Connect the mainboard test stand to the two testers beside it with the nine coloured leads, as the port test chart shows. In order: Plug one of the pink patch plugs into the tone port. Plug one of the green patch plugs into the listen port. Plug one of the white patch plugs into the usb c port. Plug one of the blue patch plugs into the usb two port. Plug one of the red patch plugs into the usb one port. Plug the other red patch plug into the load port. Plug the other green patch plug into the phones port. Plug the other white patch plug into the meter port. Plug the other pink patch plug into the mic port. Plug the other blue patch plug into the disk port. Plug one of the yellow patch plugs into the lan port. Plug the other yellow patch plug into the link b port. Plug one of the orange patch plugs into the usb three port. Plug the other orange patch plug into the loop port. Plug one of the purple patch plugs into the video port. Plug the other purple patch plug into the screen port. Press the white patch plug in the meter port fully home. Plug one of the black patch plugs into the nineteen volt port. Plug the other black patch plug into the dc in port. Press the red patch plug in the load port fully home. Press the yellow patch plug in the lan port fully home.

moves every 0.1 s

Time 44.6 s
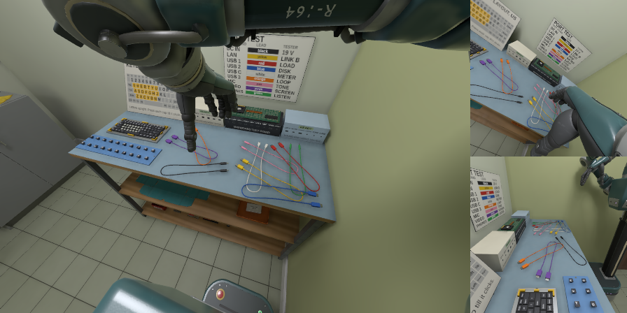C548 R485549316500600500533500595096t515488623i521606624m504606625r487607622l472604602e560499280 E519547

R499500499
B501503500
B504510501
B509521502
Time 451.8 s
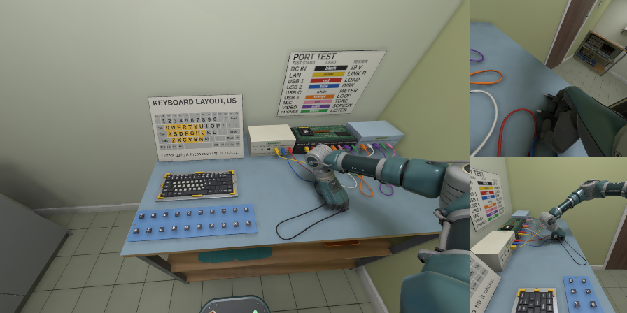C545 R598644329524597510539500408007t517531606i518563607m506543574r490540566l478539560e608559286 E496545

R499500501
Rt500498501
R499500501i500500501
hold
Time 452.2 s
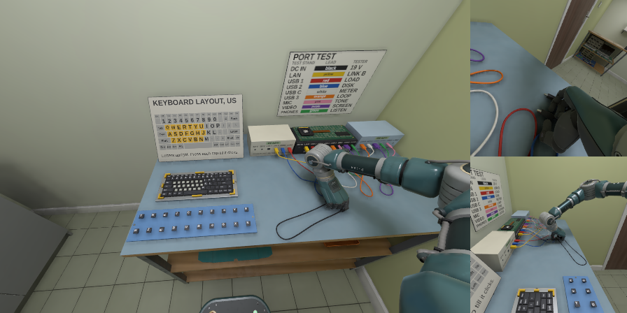C545 R598644329524597510539500408008t517531606i518564608m506543574r490540566l478539560e608559286 E496545

Rt500498501
hold
Rt500501500i500497500
Rt500504500i500495500
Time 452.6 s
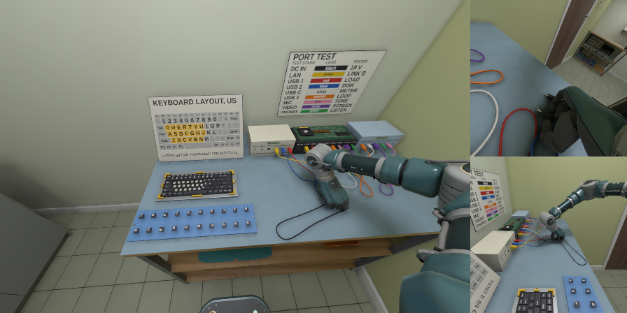C545 R598644329524597510539500408008t517531606i518564608m506543574r490540566l478539560e608559286 E496545

hold
Rt500504500i501495500
Ri501495500
Ri501495500
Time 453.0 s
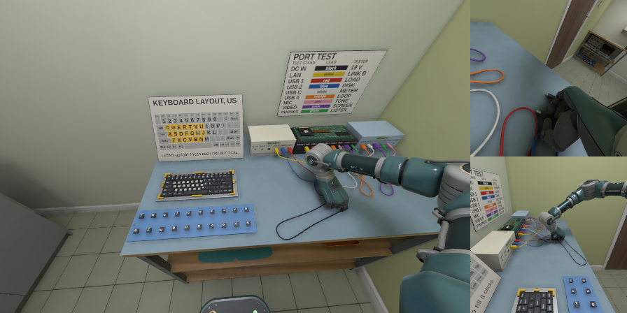C545 R598644329524597510539500408002t518534607i519558608m506543574r490540566l478539560e608559286 E496545

R499501498t500499500i500499500
Rt501506496i501493496m500500499r500500498l501500499
Rt501513493i502487492m500500497r500500497l501500497
Rt502518490i503483489r500500497
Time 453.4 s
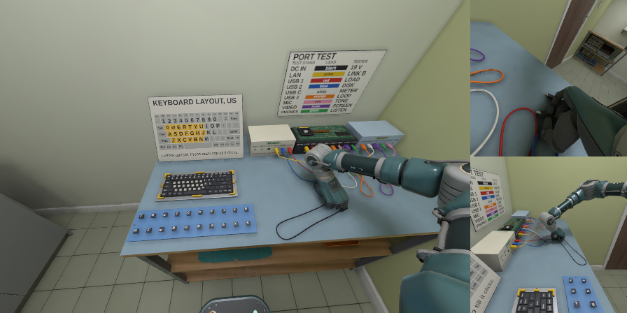C545 R598644329524597510539500408000t518535605i521555607m506543572r490540564l479539558e608559286 E496545

Rm500500497r500500497l501500497
Rt502516492i501486492m500500497r500500497
Rt502517490i502484490m500500497r500500497l501500498
Rm500500497r500500497l500500498
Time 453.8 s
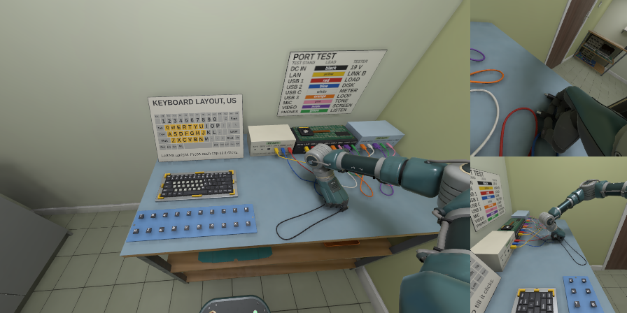C545 R598644329524597510539500408000t517536605i519555607m506543568r490540561l479539555e608559286 E496545

Rm500500497l500500498
Rm500500497r500501497l500500498
R499499499
R499493499t502518490m500501498l500501499
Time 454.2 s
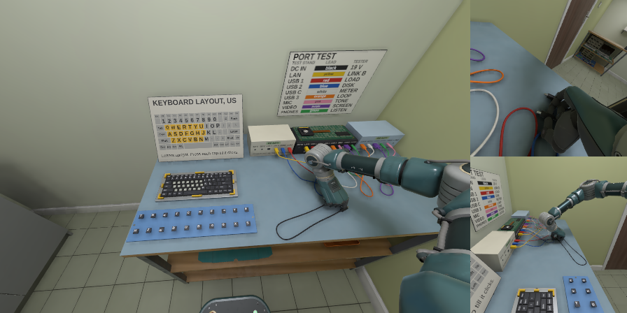C545 R598644329524597510539500408000t517536605i519555607m506543565r490541558l479539553e608559286 E496545

R499486499t502516492i503485491m500501498r500501499l500501499
R499475499t502511495i502488494m500501498r500501498l500501499
R498466499501499500500t502508497i502492496m500501498l500501499
R490462503500495500500t502508496m500501499r499501499e501485498
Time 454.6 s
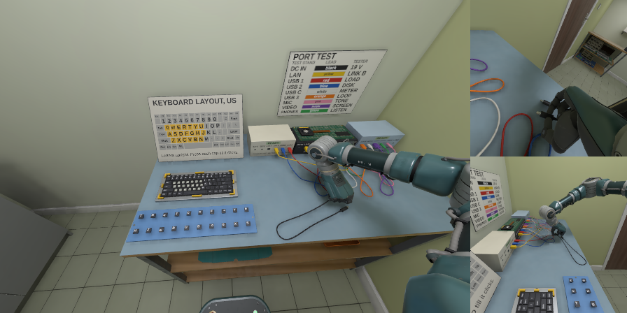C545 R597633329523597511540501408000t517535606i520556608m506545562r490542556l478541551e610555283 E496545

R479466508500489500500i501491495r499502499l500501499e496485505
R464478515500480499500e486489518
R454491519500474499500r500501500
R449497522500471499500
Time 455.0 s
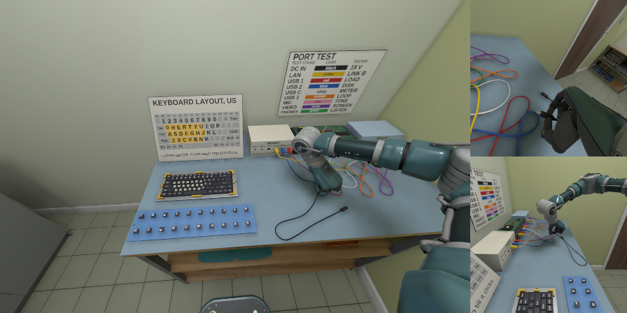C545 R582625336520597517565500424000t517535606i519556608m506545562r490543555l478542550e605551289 E496545

R448499522500471500500
R448499522500470500500
R449499522500470500500
R449498522501471500500
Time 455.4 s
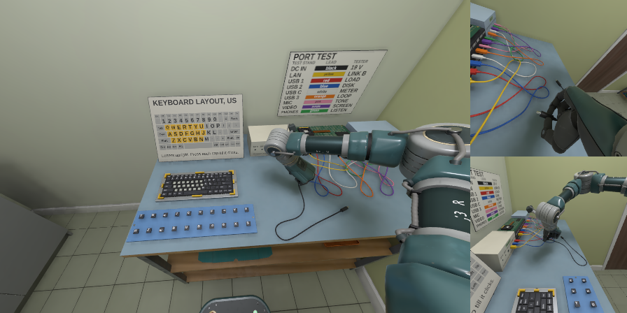C545 R561625346511597523591500458000t517535606i519556608m506545562r490543556l478542550e594550300 E496545

R449498522501471500500e472494520
R449498522501471500500e470492519
R451499523501472500500t501510496m500500501e471495517
R460504526500477500500t501511494i502489493
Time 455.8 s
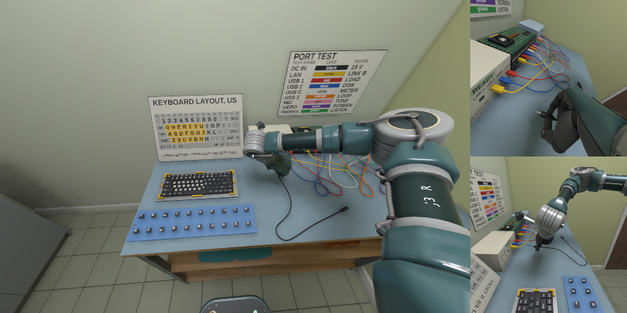C545 R543625355502597526600500492000t517535606i519556608m506545562r490543556l478542550e582547308 E496545

R472509528500484500500t502513493i503487492
R485512525500492501500t502515492i502486491
R494511519501497501500t503517490i500485490
R499506510t503518490i503483489
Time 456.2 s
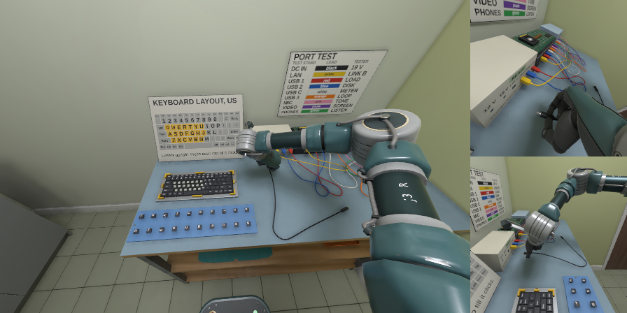C545 R535630366498597525600500508000t516536606i519555608m506545563r490543556l478542550e574550312 E496545

Rt503516491i503485490
R500500499t502512494i502489493m500500499
Rt502508496i501492495
hold
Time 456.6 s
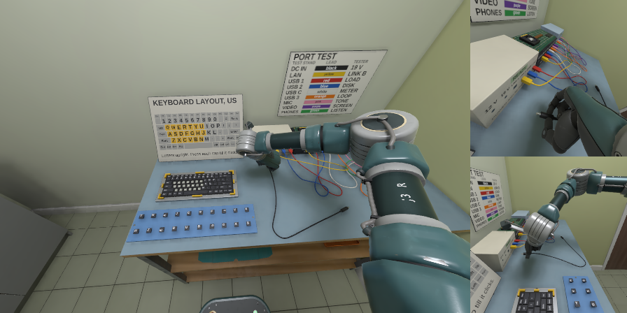C545 R535630366498597526600500507000t516535606i520555608m506545562r490543556l478542550e574550312 E496545

hold
hold
hold
R499499506499503499500
R498500513497507499500
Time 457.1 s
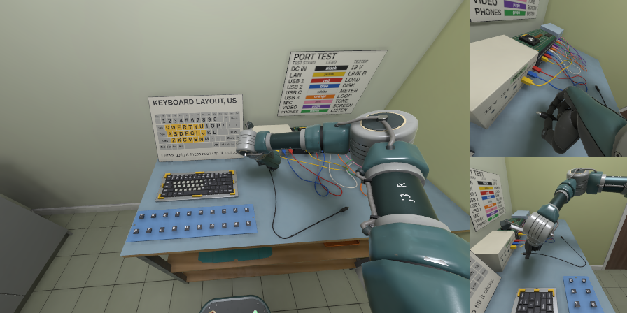C545 R535630367499597526600500506000t516535606i519555608m506545562r490543556l478542550e573551313 E496545

R497500519496509499500
R497500521495510499500
R498501522495510499500
R498502523496509499500t502511495i502490495m500500501
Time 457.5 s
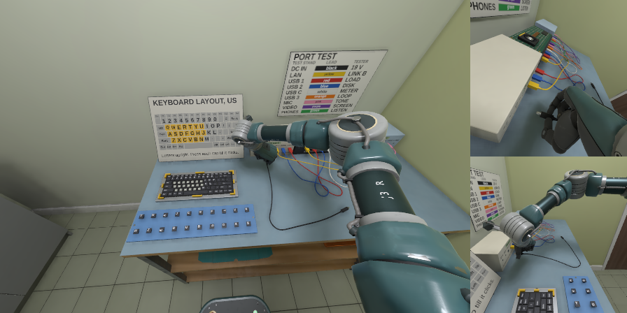C545 R535631375503598519600498492000t516535606i519555608m506545562r490543556l478542550e563554316 E496545

R498503521t502513494i502488493
R498504517500502499500t502515493i503487492
R499503509t503516491i503485490
Rt503512494i501489493m500500499
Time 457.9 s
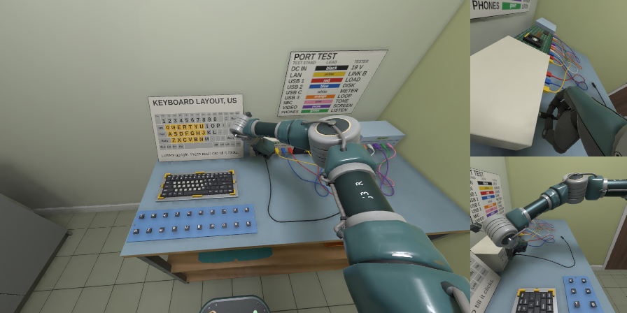C545 R534632382505599516599497487000t516536606i519555608m506545563r490543556l478542550e555557317 E496545

Rt503509496i502491495
hold
hold
hold
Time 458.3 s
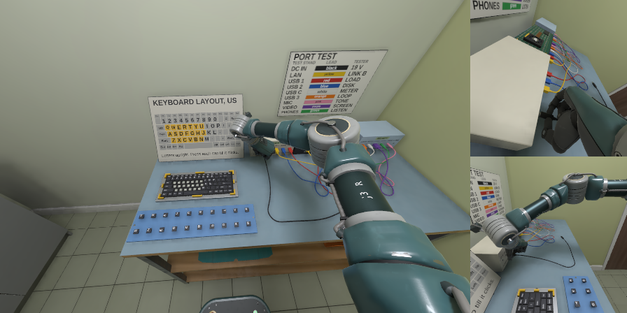C545 R534633383505598517599497487000t516535606i519555608m506545562r490543556l478542550e555557317 E496545

R499499501500499500500
R499499503499498501500
R498499504
R498499504500499500500
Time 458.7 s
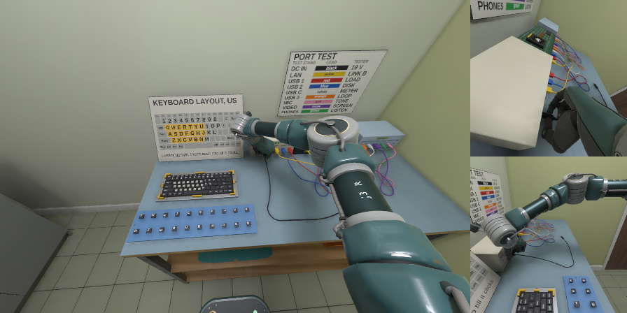C545 R534633384504599516599498489000t516535606i519555608m506545562r490543556l478542550e555557317 E496545

R499499504
R499499503
Rt502512494i501489494m500500501
Rt503513492i502487492
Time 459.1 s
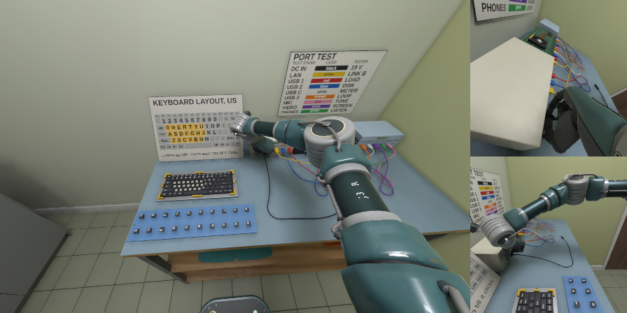C545 R534633385504599516599498489000t516535606i520555608m506545562r490543556l478542550e553558318 E496545

R499499501t503515491i501486490
Rt503517490i499484489
Rt505518489i503483488
Rt505519488i504482487
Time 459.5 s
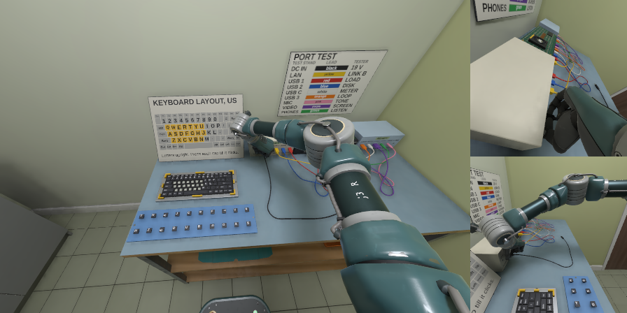C545 R534633386504599516599498489000t515536606i519555608m506545563r490543556l478542550e553558318 E496545

Rt505520488i504481487
R499499501500501500500t505520487
R499499503500503500500i504481486
R498499504500503500500
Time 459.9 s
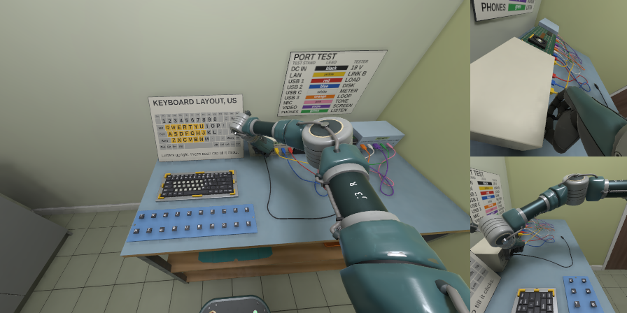C545 R534633386504599516599498488000t515536606i519555608m506545563r490543556l478542550e552558318 E496545

R498499504500503500500
R498499505501503500500
R498499506
R499499507500502500500
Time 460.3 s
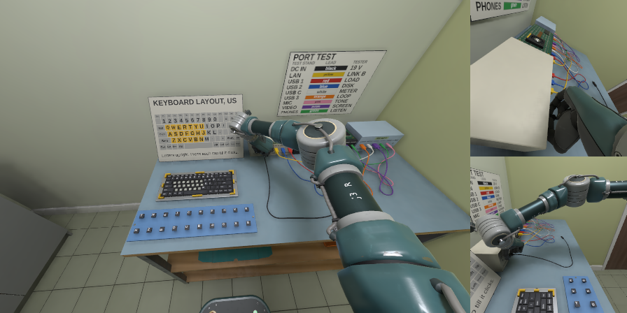C545 R534633387505599516599498484000t514537605i519556608m506545563r490543556l478542550e549559319 E496545

R499499508
hold
R498499506501500500500
hold
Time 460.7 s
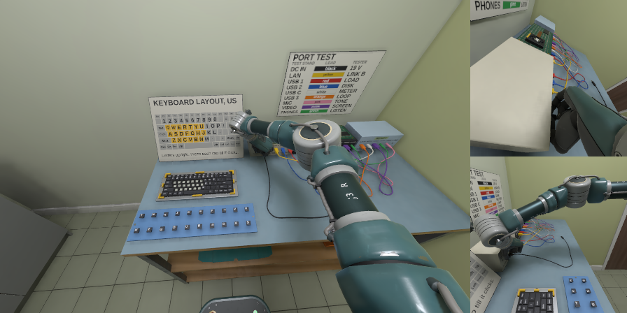C545 R534633388505599515598498482000t512538605i519556608m506545563r490543556l478542550e548560319 E496545

hold
R498500507
R498501508
hold
